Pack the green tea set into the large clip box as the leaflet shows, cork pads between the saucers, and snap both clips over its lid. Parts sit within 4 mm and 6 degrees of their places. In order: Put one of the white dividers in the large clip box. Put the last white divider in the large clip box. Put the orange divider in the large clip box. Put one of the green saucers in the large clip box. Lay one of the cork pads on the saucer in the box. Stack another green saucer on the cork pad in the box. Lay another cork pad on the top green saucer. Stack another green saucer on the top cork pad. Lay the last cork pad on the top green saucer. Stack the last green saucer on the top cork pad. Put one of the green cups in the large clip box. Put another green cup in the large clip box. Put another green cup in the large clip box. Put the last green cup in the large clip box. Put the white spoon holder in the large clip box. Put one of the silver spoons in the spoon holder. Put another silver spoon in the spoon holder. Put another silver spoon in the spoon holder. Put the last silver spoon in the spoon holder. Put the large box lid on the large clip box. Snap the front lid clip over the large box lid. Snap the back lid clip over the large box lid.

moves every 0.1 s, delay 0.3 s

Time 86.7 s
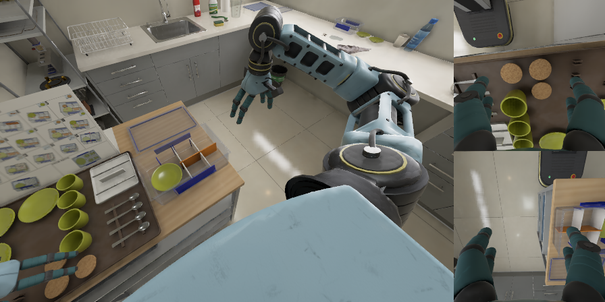C556 R520588350500600500417500444112t519434631i519566631m481566631r481434631e588558324 L384623231500600501414500448112t519570629i519430629m481430629r481570629e397548158

hold
L501499499500500500500
L501499499
hold
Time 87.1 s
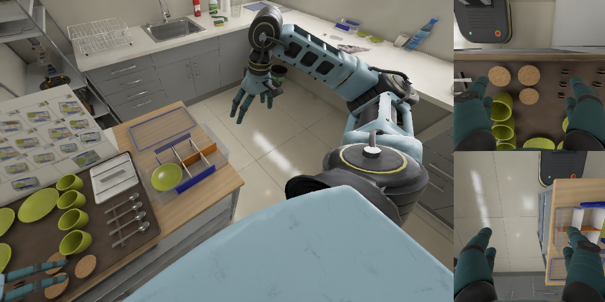C557 R520588350500600500417500444112t519434631i519566631m481566631r481434631e588558323 L382623228500600500417500444112t519570629i519430629m481430629r481570629e399547156

hold
hold
L501500500
hold
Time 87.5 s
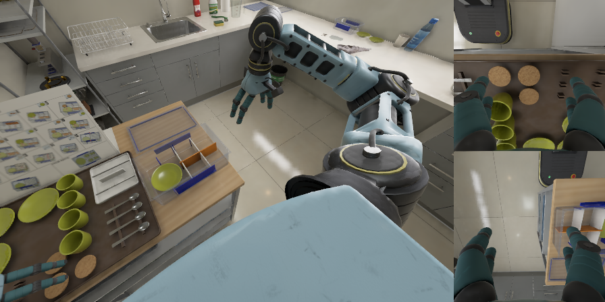C556 R520588350500600500417500444112t519434631i519566631m481566631r481434631e588558324 L382623227500600500417500444112t519570629i519430629m481430629r481570629e399547156

L501500500
hold
hold
L501502500t500488502i500511502m500514502r500485502
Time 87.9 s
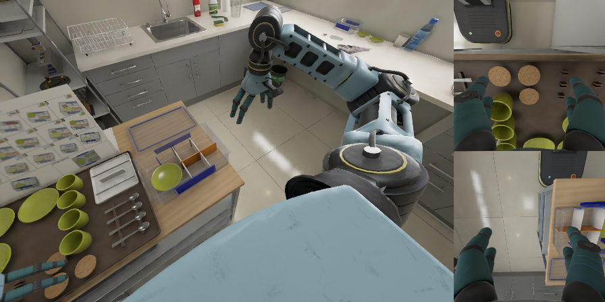C557 R520588350500600500417500444112t519434631i519566631m481566631r481434631e588558323 L382623228500600500417500444112t519570629i519430629m481430629r481570629e399547156

L501506500
L501509500t500490501i500510501
L501510499t500487500i500513501m500511500r500488500
L500510499t500488500i500513500m500511500r500489500
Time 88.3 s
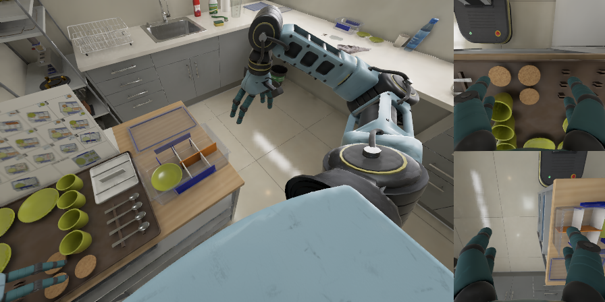C557 R520588350500600500417500444112t519434631i519566631m481566631r481434631e588558323 L382624228500600500417500444107t519560631i519438631m481440631r481560631e398547156

L500510499t500488500i500512500m500511500r500489500
L500513500t500488500i500512500m500511500r500489500
L501517500t500490500i500512500m500511500r500489500
L501524499t500495500i500505500m500504500r500496500
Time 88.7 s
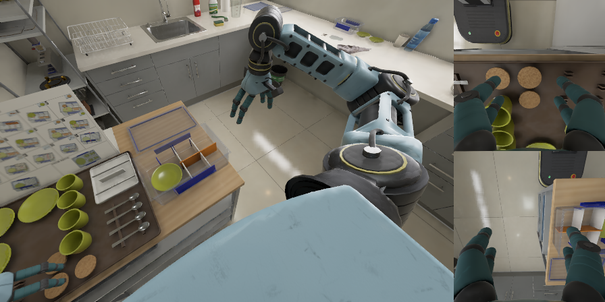C557 R520588350500600500417500444112t519434631i519566631m481566631r481434631e588558323 L382628228500600500417500444079t519546631i519452631m481452631r481547631e398548157

L501528499t500497500i500505500m500504500r500495500
L501526499r500497500
L501521499t500494499i500508499m500508499r500492499
L501512499t500498500i500502500m500502500r500498500
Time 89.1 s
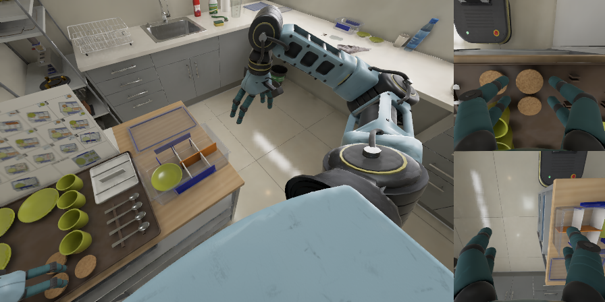C557 R520588350500600500417500444112t519434631i519566631m481566631r481434631e588558323 L382635228500600500417500444060t519537631i519461631m481460632r481539631e396549160

L501506499t500501500m500501500
Lm500499500r500502500
hold
hold
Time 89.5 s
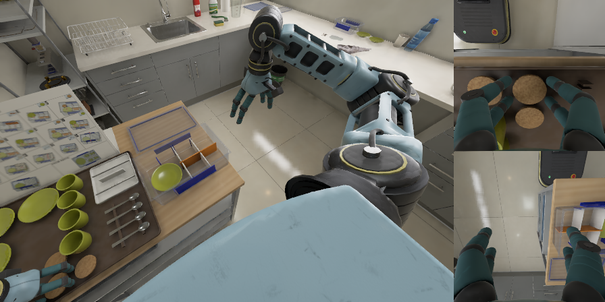C557 R520588350500600500417500444112t519434631i519566631m481566631r481434631e588558323 L382641228500600500417500444053t519534631i519465631m481464631r481535631e394550161

hold
L500500500t500488500i500512500m500512500r500488500
L499500500
Lt500495500i500504500m500504500r500496500
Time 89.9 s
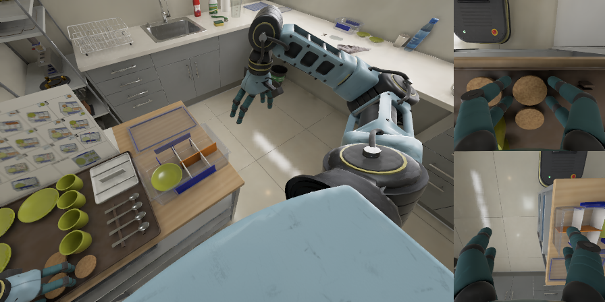C557 R520588350500600500417500444112t519434631i519566631m481566631r481434631e588558323 L382641228500600500417500444055t519536631i519464631m481464631r481536631e394550161

Lt500497500i500506499m500506499r500495499
Lt500494498i500511497m500511497r500490497
Lt500492497i500514496m500514496r500486496
Lt500492498i500512497r500487497
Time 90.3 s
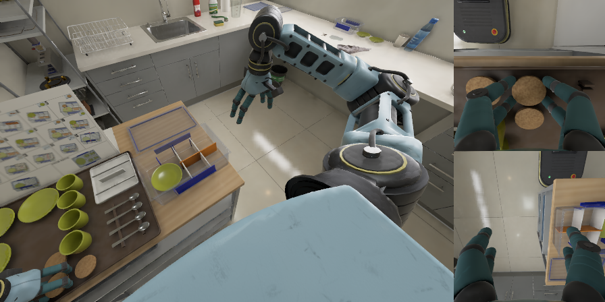C557 R520588350500600500417500444112t519434631i519566631m481566631r481434631e588558323 L382641228500600500417500444040t519528631i519471631m481471632r481528631e394550161

hold
L501494499m500512497
L501487499
L501474499
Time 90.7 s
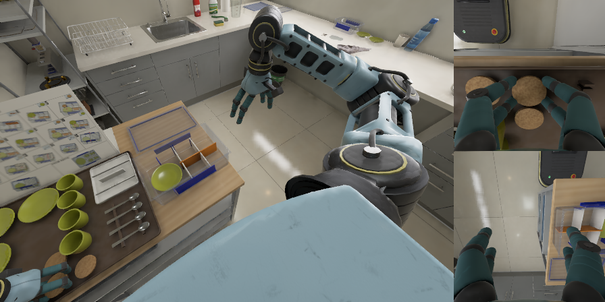C557 R520588350500600500417500444112t519434631i519566631m481566631r481434631e588558323 L382641228500600500417500444037t519526630i519473631m481473631r481527631e394550161

L502462501500501500500
L508454511500506500500
L517452523500512500500
L529462538500520500500
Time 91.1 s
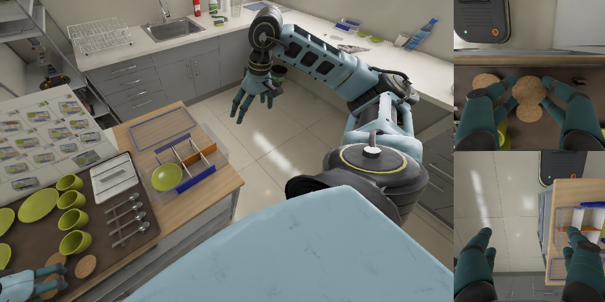C557 R520588350500600500417500444112t519434631i519566631m481566631r481434631e588558323 L382634228500600500417500444037t519526630i519473631m481473631r481527631e396549159

L539475551500527500500
L544485559500532500500
L547488562500534500500e470522567
L547489562500534499500e475518573
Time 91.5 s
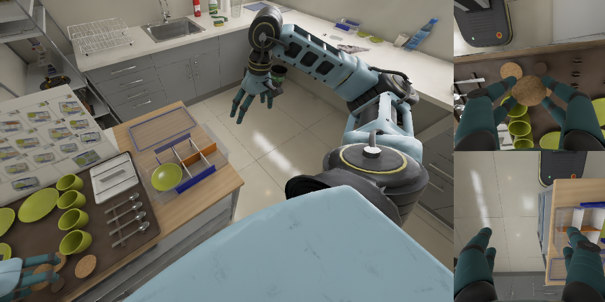C556 R520588350500600500417500444112t519434631i519566631m481566631r481434631e588558324 L389620239500600500408500461037t519526630i519473631m481473631r481527631e392550164

L547488561500534500500
L547489561501534500500
L548490561501534500500
L548492562501534499500
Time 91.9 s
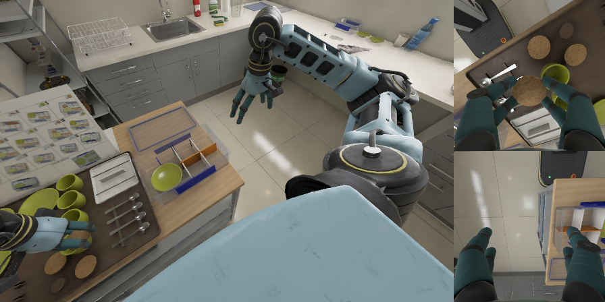C557 R520588350500600500417500444112t519434631i519566631m481566631r481434631e588558323 L405617261500600499400500500037t519526630i519473631m481473631r481527631e383558188

L547495562501533499500
L547498562501533500500e521503577
L547500561501533500500e527500572
L544501557502532500500
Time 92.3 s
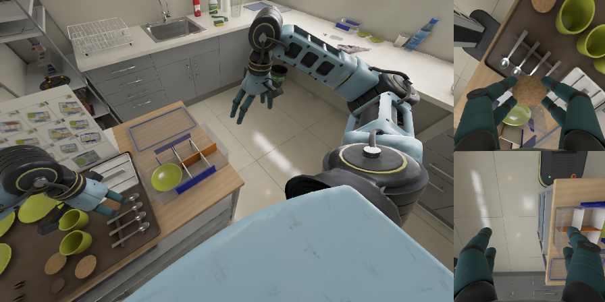C557 R520589349500600500417500444112t519434631i519566631m481566631r481434631e588557323 L420614282500600499408501539037t519526630i519473631m481473631r481527631e383561215

L540501552502529500500
L532502541502523500500
L523501530502517500500
L512501517
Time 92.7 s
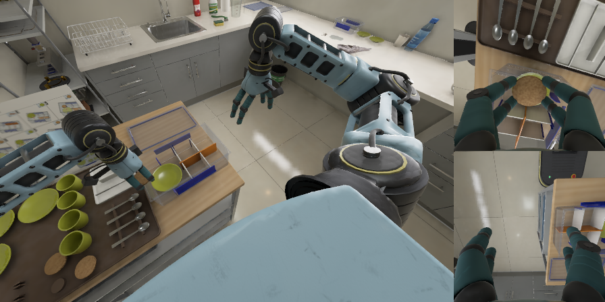C557 R520589349500600500417500444112t519434631i519566631m481566631r481434631e588557323 L435614302500600499429501570037t519526630i519473631m481473631r481527631e393561238

hold
L500500501501501499500
hold
hold
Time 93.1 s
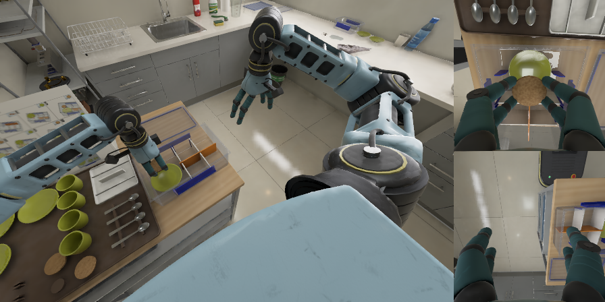C557 R520589349500600500417500444112t519434631i519566631m481566631r481434631e588557323 L440615310499600500440500580037t519526630i519473631m481473631r481527631e398561246

hold
hold
hold
L499500497
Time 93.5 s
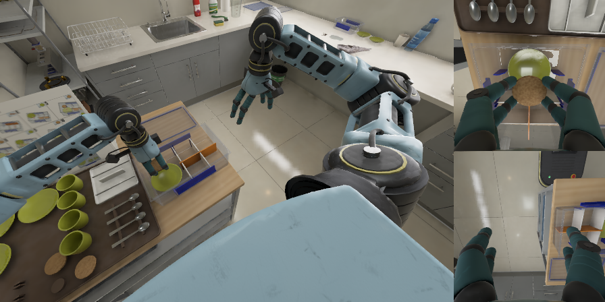C557 R520589349500600500417500444112t519434631i519566631m481566631r481434631e588557323 L441615310500600500440500580037t519526630i519473631m481473631r481527631e398561246

hold
hold
hold
L499508499
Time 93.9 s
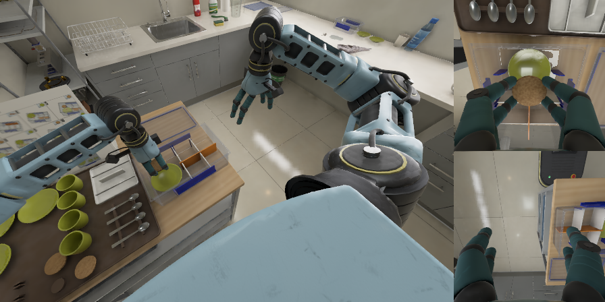C557 R520589349500600500417500444112t519434631i519566631m481566631r481434631e588557323 L440615310500600500440500580037t519526630i519473631m481473631r481527631e398561246

L499517499
L500528499
L500536498
L500540498
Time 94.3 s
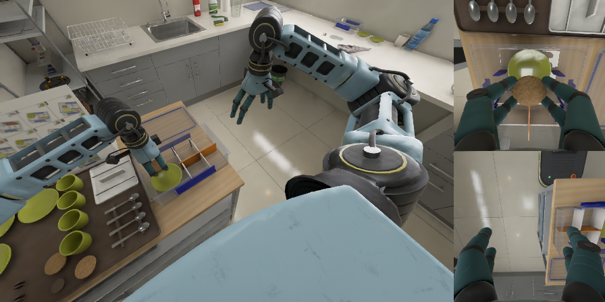C557 R520589349500600500417500444112t519434631i519566631m481566631r481434631e588557323 L440617310500600500440500580037t519526630i519473631m481473631r481527631e398562246

L500540498
L500535498
L500528499
L500520499
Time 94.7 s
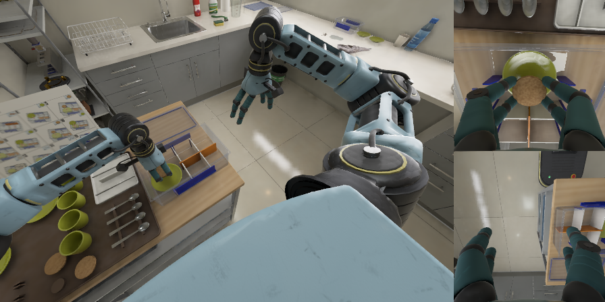C557 R520589349500600500417500444112t519434631i519566631m481566631r481434631e588557323 L440630310500600500440501580037t519526630i519473631m481473631r481527631e400568246

L499514499
L499508498
hold
hold
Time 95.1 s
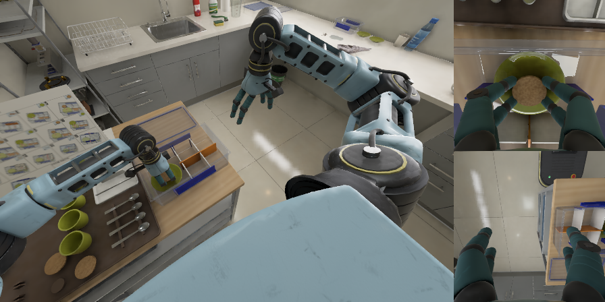C557 R520589349500600500417500444112t519434631i519566631m481566631r481434631e588557323 L440638310500600500440500580037t519526630i519473631m481473631r481527631e401571245

hold
L500499499t499495499i501509498m501509498r501491498
L500498499t500498500i500503500m500503500r500497500
Lt500501500i500499500m500499500r500501500
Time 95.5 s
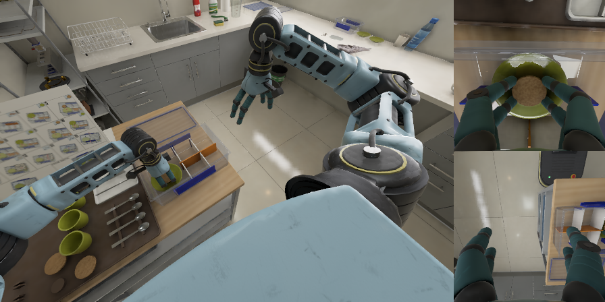C557 R520589349500600500417500444112t519434631i519566631m481566631r481434631e588557323 L440639310500600500440500580037t519526630i519473631m481473631r481527631e401572245

L500497499t500503500i500497500m500497500r500503500
L500490499t500503500i500497500m500497500r500503500
L500479499
L500464499t500502500i500498500
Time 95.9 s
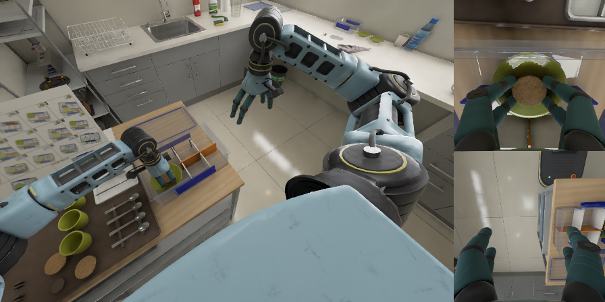C557 R520589349500600500417500444112t519434631i519566631m481566631r481434631e588557323 L440639310500600500440500580041t519528631i519471631m481471631r481529631e401572245

L500452499m500499500r500501500
L500444498r500501500
L497442496m500499500
L485446489500498500500t500501500
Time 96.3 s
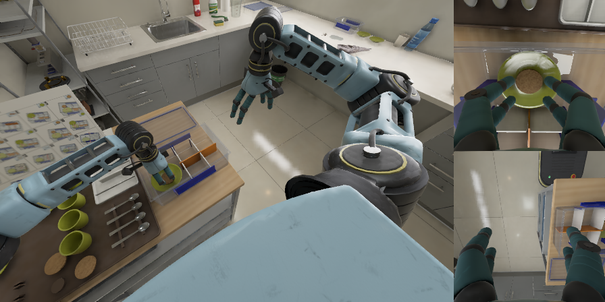C557 R520589349500600500417500444112t519434631i519566631m481566631r481434631e588557323 L440629310500600500440500580046t519531631i519469631m481469631r481531631e399568245

L470456480499495500500
L452475470499492500500
L439493462499490500500
L432505457499489500500
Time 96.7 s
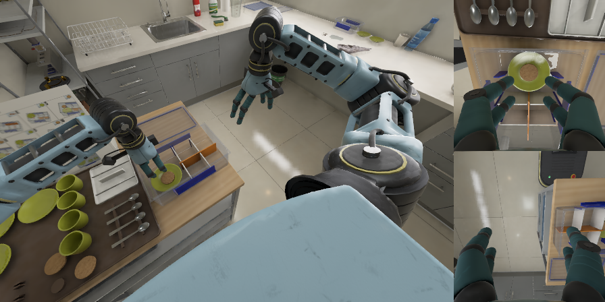C557 R520589349500600500417500444112t519434631i519566631m481566631r481434631e588557323 L436611307500600501438499579047t519532631i519469631m481468631r481531631e395560242

L429510455499488500500
L429512455499488500500
L429513454499488501500
L429513454499488501500
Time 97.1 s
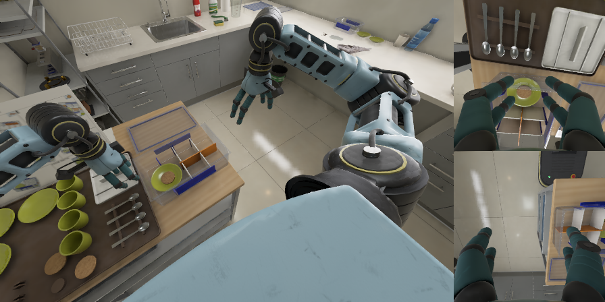C557 R521589349500600500417500444112t519434631i519566631m481566631r481434631e588557323 L416610295500600501429500571047t519532631i519469631m481468631r481531631e385559224

L429512454499488501500
L429512455500488500500
L429512455500487500500
L429513455500487501500
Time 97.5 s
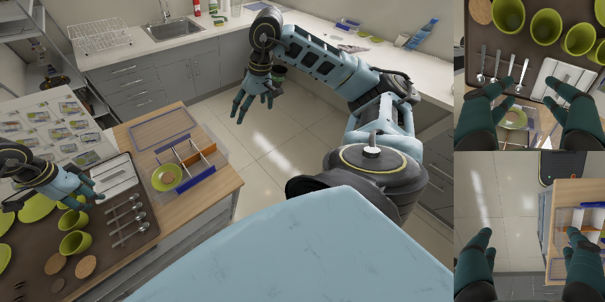C557 R521589349500600500417500444112t519434631i519566631m481566631r481434631e588557323 L392615279500600500420500560047t519532631i519469631m481468631r481531631e381559203

L429512455499488501500
L430512455499488501500
L430511456500488501500
L430512456500488501500
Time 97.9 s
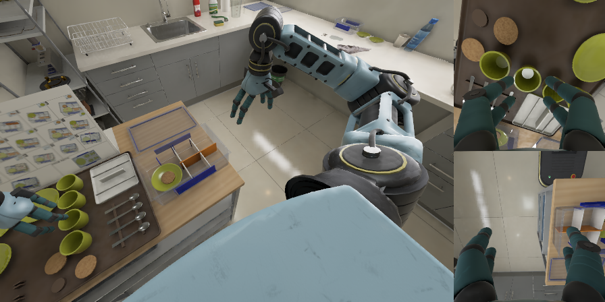C557 R520588349500600500417500444112t519434631i519566631m481566631r481434631e588557323 L368619264501600500412500548047t519532631i519469631m481468631r481531631e383558189

L431512456500488501500e500498497
L434511458500489501500
L440509462500490502500
L453507470500492502500
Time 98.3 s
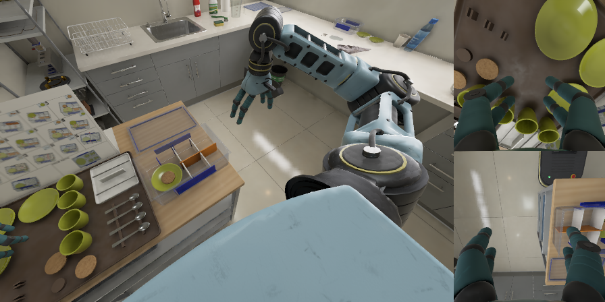C557 R520588349500600500417500444112t519434631i519566631m481566631r481434631e588557323 L344623249501600500406501535047t519532631i519469631m481468631r481531631e384558185

L466505478499494502500
L481503488
hold
L498500499500499501500
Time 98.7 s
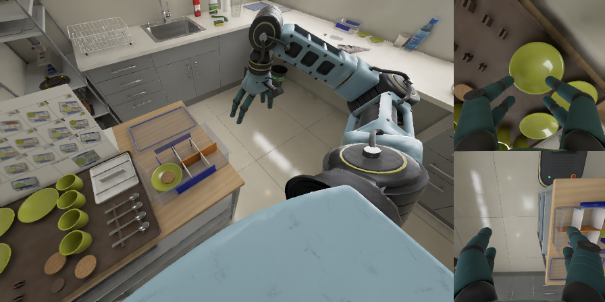C557 R521588349500600500417500444112t519434631i519566631m481566631r481434631e588557323 L327626238501600501403501525047t519532631i519469631m481468631r481531631e383558188

hold
hold
hold
hold
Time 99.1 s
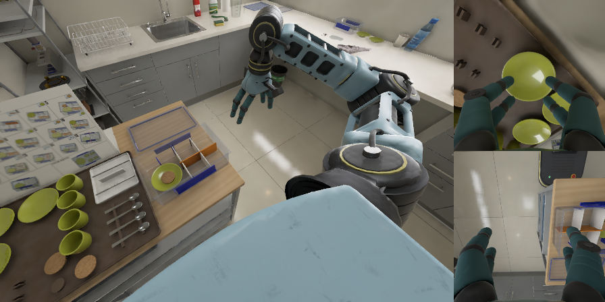C557 R521588349500600500417500444112t519434631i519566631m481566631r481434631e588557323 L324626237500600500403500523047t519532631i519469631m481468631r481531631e383558189

L502499500
L503499501
hold
hold
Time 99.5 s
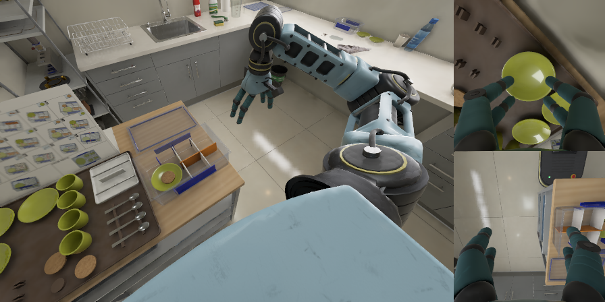C557 R521588349500600500417500444112t519434631i519566631m481566631r481434631e588557323 L324626237500600500403500523047t519532631i519469631m481468631r481531631e383558189

L501499500
hold
hold
L501503500t500512500i500488500m500488500r500512500
